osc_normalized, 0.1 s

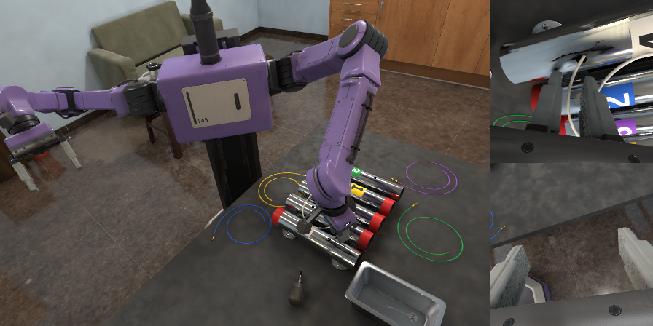R 410 -394 309, 58 40 -71, 57 -82 0, 94. L 531 271 82, -6 20 -98, -96 -28 0, 22. Base. Camera 970 81 737, -76 -3 -65, 8 99 -13

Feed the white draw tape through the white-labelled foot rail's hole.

[0.000, 0.000, 0.000, 0.000, 0.000, 0.000, -1.00, 0.006, -0.011, 0.070, -0.015, -0.003, 0.020, 0.54, 0.000, 0.000, 0.000]
